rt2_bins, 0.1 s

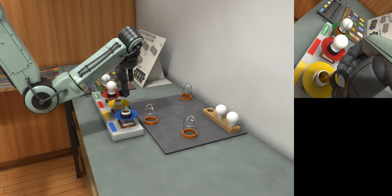R 485 217 129, 2 0 -100, -9 100 0, 36, tips 20 28 148, 30 84 150, 8 84 149, -14 51 67. Base. Camera 419 -762 512, 15 91 -39, 98 -17 -3

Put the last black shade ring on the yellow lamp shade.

0 123 128 123 128 128 131 207 128 128 128 128 128 128 128 128 128 128 128 128 128 128 128
